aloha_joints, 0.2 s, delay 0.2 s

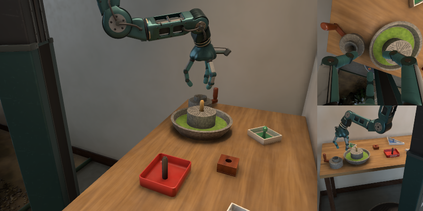R joints -2 8 90 29 -70 131, 473 62 150, 0 -1 -100, -68 -73 1, 69, tips 0 -43 152, 37 22 152, -37 21 153. Torso joints 799. Base. Camera 161 -771 399, 15 92 -37, 99 -17 -1
[-0.033, 0.138, 1.566, 0.502, -1.219, 2.291, 0.47, 0.000, -0.043, 0.152, 0.037, 0.022, 0.152, -0.037, 0.021, 0.153, 0.799, 0.000, 0.000, 0.000]

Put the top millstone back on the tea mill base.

[-0.206, 0.233, 1.338, 0.454, -1.020, 2.393, 0.46, 0.000, -0.043, 0.152, 0.037, 0.021, 0.153, -0.036, 0.021, 0.153, 0.799, 0.000, 0.000, 0.000]
